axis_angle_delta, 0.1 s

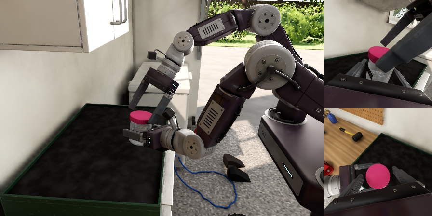R 590 -49 187, 48 33 -81, 70 -71 12, 100. L 606 -47 122, 73 -64 -23, -67 -73 -12, 79. Camera 485 643 515, 5 -91 -41, -100 -7 2

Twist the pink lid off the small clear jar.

right position: -0.1 0.1 -0.1; rotation: 0.45 0.34 -0.82 11.5
left position: -0.5 -0.3 0.1; rotation: -0.53 0.85 0.00 6.3; gripper: 6.9
